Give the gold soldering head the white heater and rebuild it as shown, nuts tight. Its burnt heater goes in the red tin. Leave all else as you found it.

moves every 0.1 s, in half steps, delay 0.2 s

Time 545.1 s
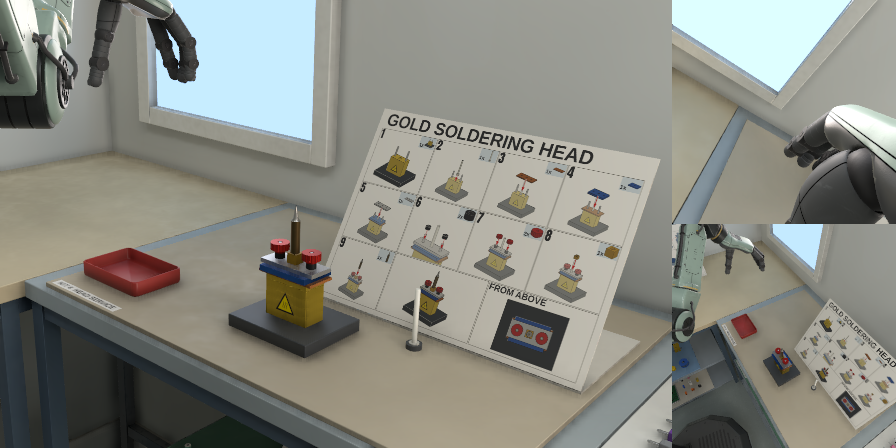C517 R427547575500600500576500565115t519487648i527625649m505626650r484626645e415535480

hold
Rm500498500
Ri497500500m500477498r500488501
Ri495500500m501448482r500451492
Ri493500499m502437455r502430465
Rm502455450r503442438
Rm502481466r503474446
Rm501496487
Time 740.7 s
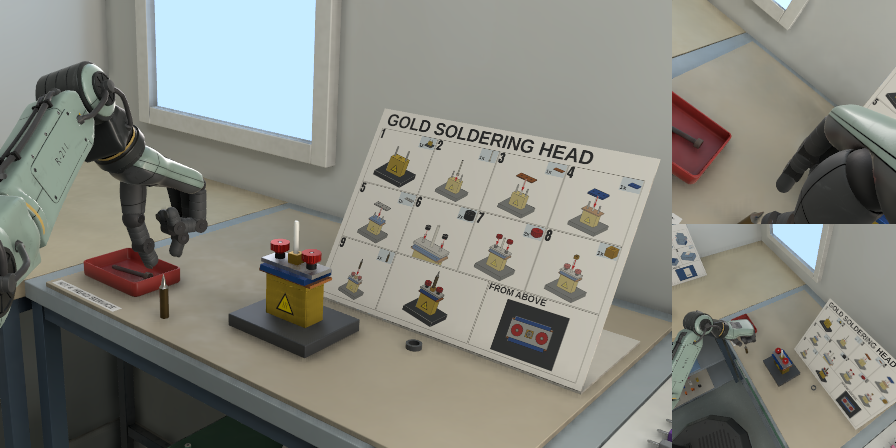C517 R446599519503600504564495576012t520535649i521578650m508552589r487548580e423563407

R500554500t500503500
R500544500t500506500i500497501
R500530500t500506500
R500516500t500505500i500495500
Rt500505500i501493500
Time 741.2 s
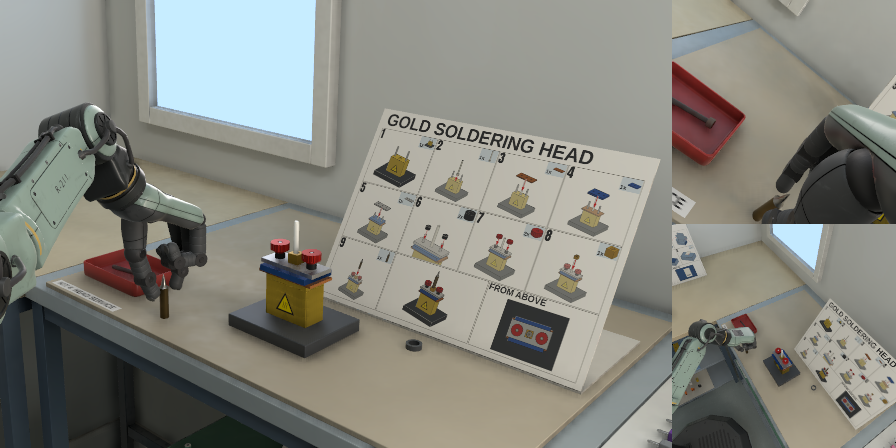C517 R446611519503600504564495576006t520540649i521576651m508552589r487548580e423563405

Rt500505500i501493500
Rt500505500i501494500
Rt500503499i501496499
Rt500507497i501493497m500500498r500500498
R500496500t500510496i501490496m500500496r500500496
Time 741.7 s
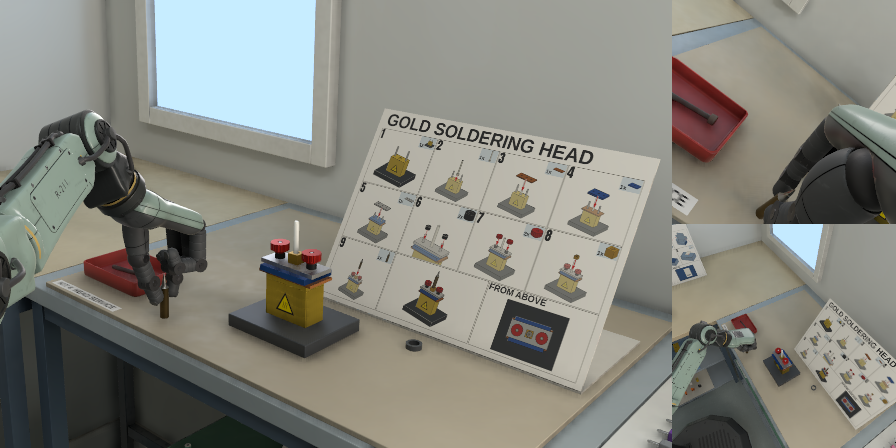C517 R446611519503600504564495576000t520543650i522571651m508552589r487548580e423563405

R503478499t501510497i501491497
R507458499i502490497m500500496r500500496
R523438497m500500496r500500497
R541426495m500500496r500500497
R559424494m500500496r500501497
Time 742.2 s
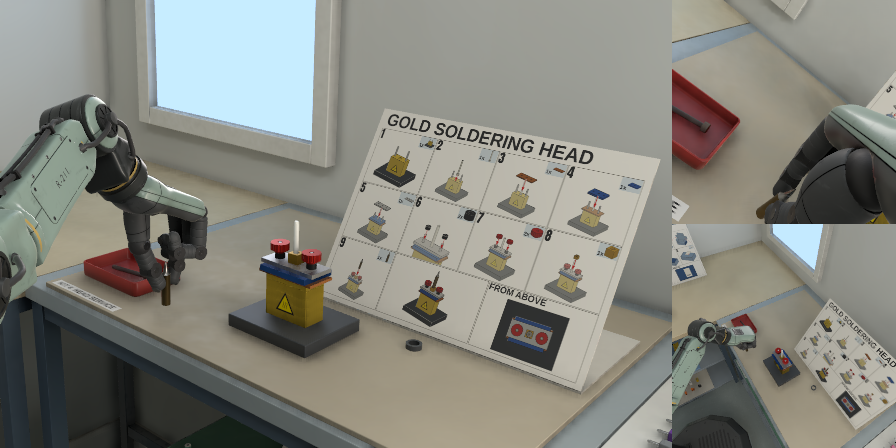C517 R448603518503600504564495577000t520544649i522570650m508553583r487548574e423563406

R568428492
R574432490m500500496r500501497
R578436489
R583442489i501491497m500501497r500501497
R584446490
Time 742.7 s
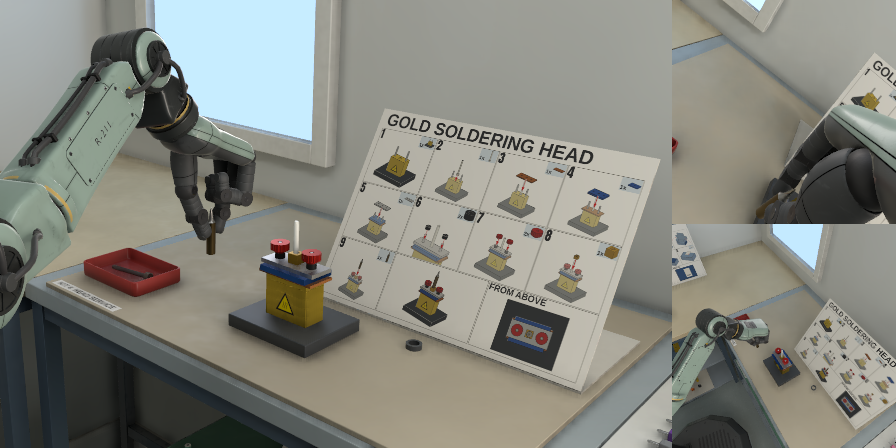C517 R467583515503600504564495577000t520544649i522570650m508553578r487550570e424563413

R582450491
R577454491r500502499
R562468491
R544482493
R523498497
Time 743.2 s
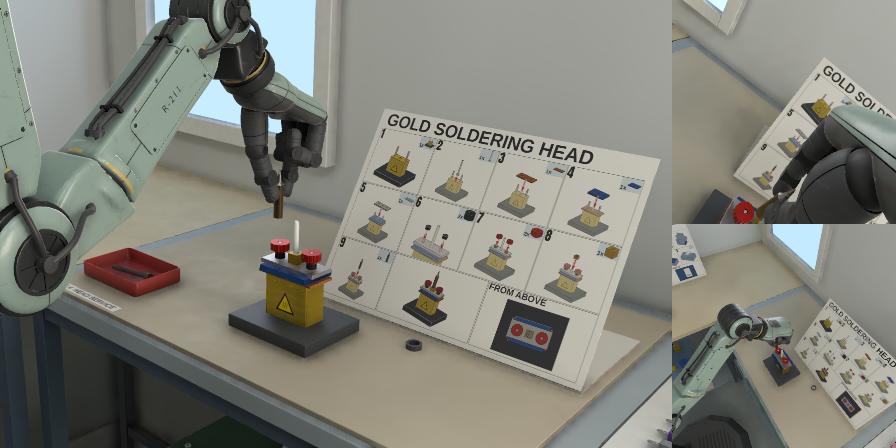C517 R488570512503600504564495577000t520544649i522570650m508554576r487552567e432562424

R507510499
R500510500
hold
hold
hold
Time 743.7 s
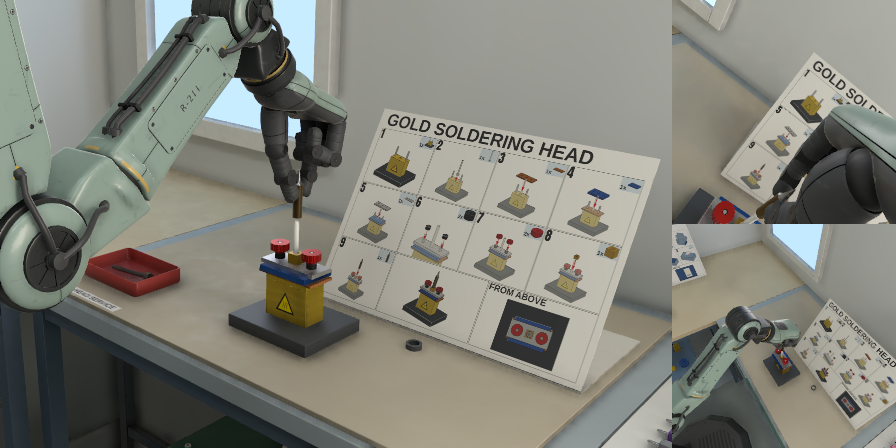C517 R491571512503600504564495577000t520544649i522570650m508554576r487552567e433562424

R501502498
R501504498502500501500
R501508498
R501510498
hold
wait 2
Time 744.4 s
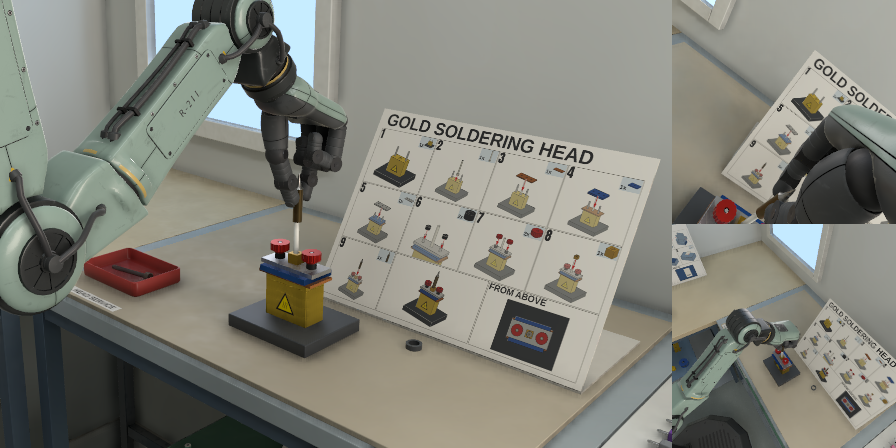C517 R491573512503600505564495576000t520544649i522570650m508554576r487552567e432562423

R500512500
R500528500
R498536499499500502500
R500538500
R500532500
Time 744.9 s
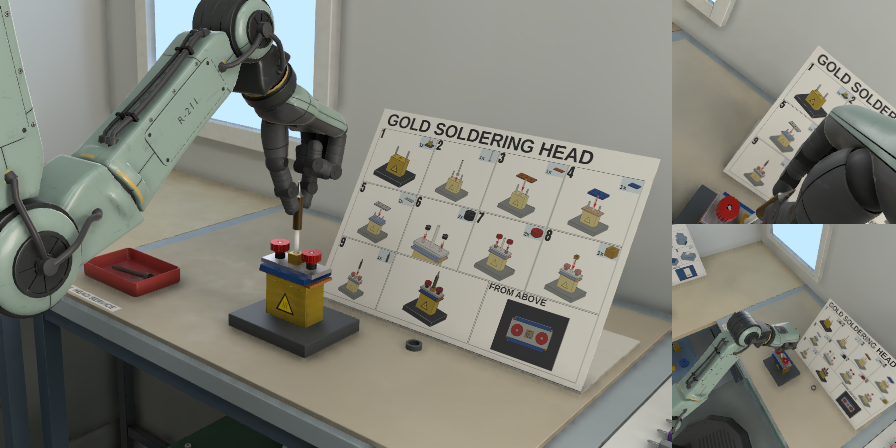C517 R491577512503600504564495577000t520544649i522570650m508554576r487552567e431563421

R500522500
R500510500
hold
hold
R500500500t502507498i501493498
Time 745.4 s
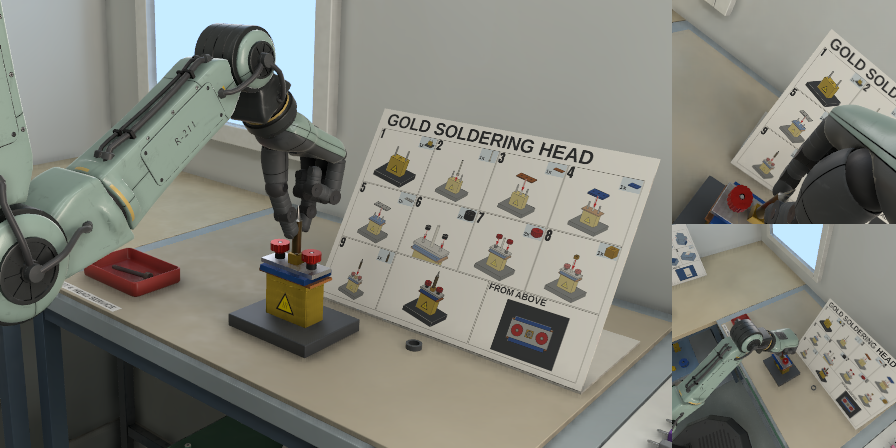C517 R491583512502600504564496577000t520544649i522570650m508554576r487552567e429563419

R500502500t500503499i500498499
Rt499500500i500501500
Rt499499500
Rt500499500
Rt500499500i500501500
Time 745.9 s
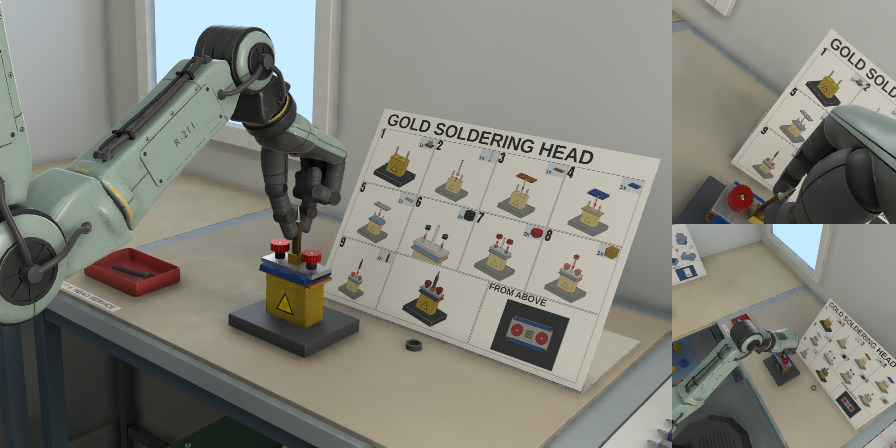C517 R491583512502600504564495576000t520543649i521571650m508554576r487552567e429563419

R500498500t500497500i499503500
R500492500t500498500i500502500m500500501r500500501
R500472500t500496500i499504500m500500502r500499503
R500456500t500493500i499506500m500501505r500498506
R500450500t500491500i499509500m500500506r500499506
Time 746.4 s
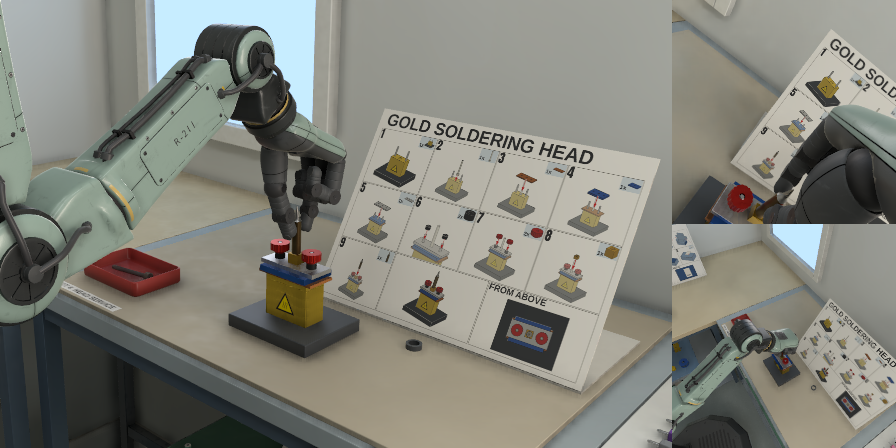C517 R491582512502600504564495576005t520540649i521574650m508554577r487552568e430563420

R499452497t500489500i499510500m500499508r500499506
R494456493t500489500i499510500m499500505r500499506
R486458486t500489500i499511500r500498505
R477452473499500497500t500489500i500511500m500500502
R470446463i500507500
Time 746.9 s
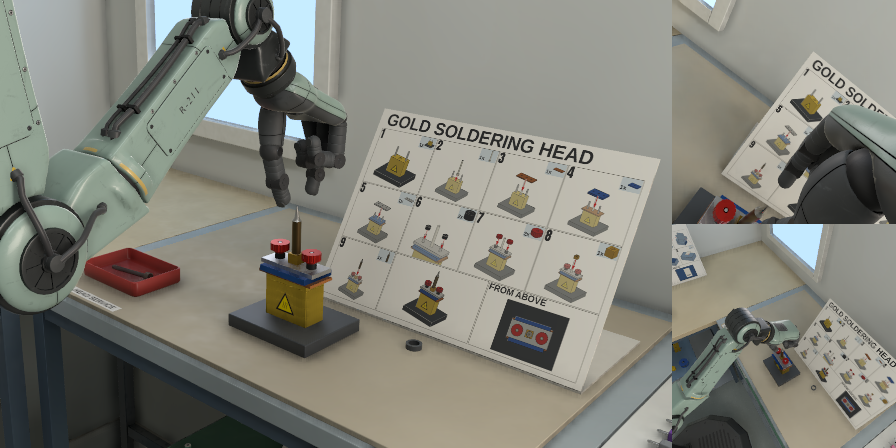C517 R490569511502600505564495576026t519526649i520588650m508554586r487549578e433562424

R472458469m500500502
R481474479m500499502
R491488490m500499502
hold
hold
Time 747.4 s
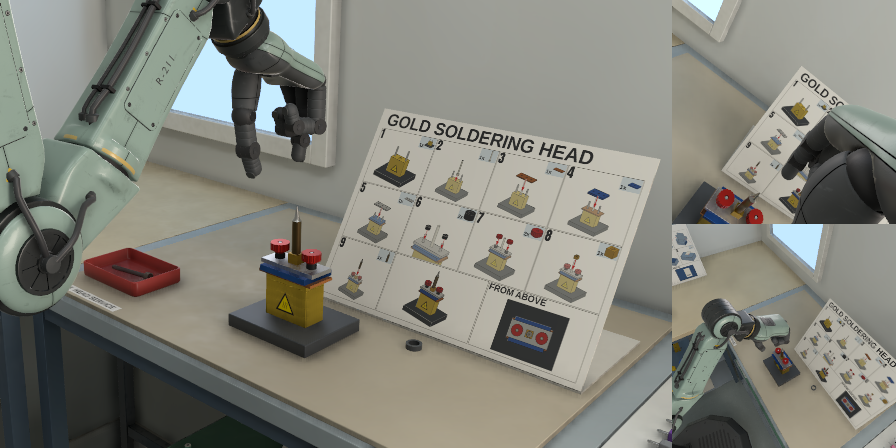C517 R484558503504600505564494576039t519516649i520596650m508553589r487548579e432562423

hold
hold
hold
hold
hold
